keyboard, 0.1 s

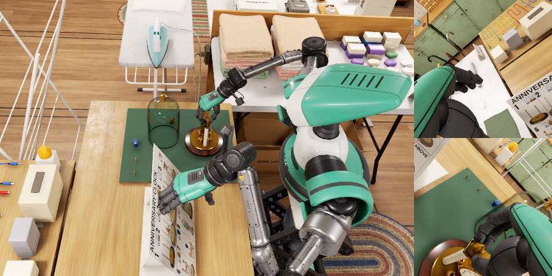R 86 1148 1154, -1 100 0, -97 -1 -26, 16, tips 13 31 124, 23 64 125, 6 60 125, -10 41 58, -22 41 51. L 13 844 563, 0 100 0, 100 0 4, 96, tips 15 12 123, 21 -106 124, 4 -106 125, -13 -107 122, -28 -104 102. Base. Camera 1336, 5 73 68, 100 -7 0

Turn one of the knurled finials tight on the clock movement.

R> z5 thumb 0 -2 0 index 0 2 0 middle 0 4 0 ring 0 0 2
